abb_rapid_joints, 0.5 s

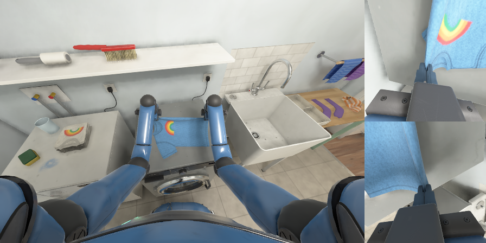R joints -6 30 92 -2 -104 -84, 649 -161 113, 32 0 -95, 95 -1 32, 5. L joints -5 30 92 -1 -103 -87, 650 174 112, 32 0 -95, -95 1 -32, 4. Torso joints 670. Base. Camera 107 0 741, 63 0 -77, 0 -100 0
T_ROB_R: MoveAbsJ [-6.2,29.8,92.4,-2.0,-103.6,-84.0], vmax, fine, tool0;
T_ROB_R: g_MoveTo 5.2;
T_ROB_L: MoveAbsJ [-4.7,29.6,92.4,-1.4,-103.4,-86.5], vmax, fine, tool0;
T_ROB_L: g_MoveTo 4.5;
Set_torso [669.8];
Set_base [0.0,0.0,0.0];

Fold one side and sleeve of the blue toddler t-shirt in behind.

T_ROB_R: MoveAbsJ [-6.5,26.2,107.9,-3.6,-103.5,-85.2], vmax, fine, tool0;
T_ROB_R: g_MoveTo 6.6;
T_ROB_L: MoveAbsJ [-5.8,26.0,108.0,-3.0,-103.1,-86.3], vmax, fine, tool0;
T_ROB_L: g_MoveTo 6.6;
Set_base [0.0,-0.1,0.0];
